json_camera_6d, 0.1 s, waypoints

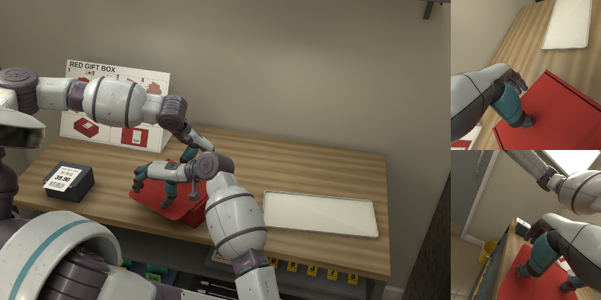R -222 136 1408, -40 64 65, -83 -56 3, 70, tips 21 12 154, 30 103 155, 6 103 154. L -103 76 1543, -22 86 46, -77 13 -63, 70, tips 21 -13 153, 30 -103 154, 6 -103 154. Base. Camera 1057, 2 -81 -59
{"right": {"position": [-0.222, 0.136, 1.408], "rotation": [-0.385, 0.529, -0.757, -0.830, -0.557, 0.033], "gripper": 0.070, "thumb": [0.021, 0.012, 0.154], "index": [0.030, 0.103, 0.155], "middle": [0.006, 0.103, 0.154]}, "left": {"position": [-0.103, 0.076, 1.543], "rotation": [0.602, 0.488, -0.632, -0.767, 0.135, -0.627], "gripper": 0.070, "thumb": [0.021, -0.013, 0.153], "index": [0.030, -0.103, 0.154], "middle": [0.006, -0.103, 0.154]}, "base": [0.000, 0.000, 0.000]}

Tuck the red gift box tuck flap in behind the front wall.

{"right": {"position": [-0.227, 0.159, 1.418], "rotation": [-0.385, 0.528, -0.757, -0.829, -0.559, 0.031], "gripper": 0.070, "thumb": [0.021, 0.012, 0.154], "index": [0.030, 0.103, 0.155], "middle": [0.006, 0.103, 0.154]}, "left": {"position": [-0.099, 0.078, 1.540], "rotation": [0.598, 0.489, -0.635, -0.772, 0.139, -0.621], "gripper": 0.070, "thumb": [0.021, -0.013, 0.153], "index": [0.030, -0.103, 0.154], "middle": [0.006, -0.103, 0.154]}, "base": [0.000, 0.000, 0.000]}
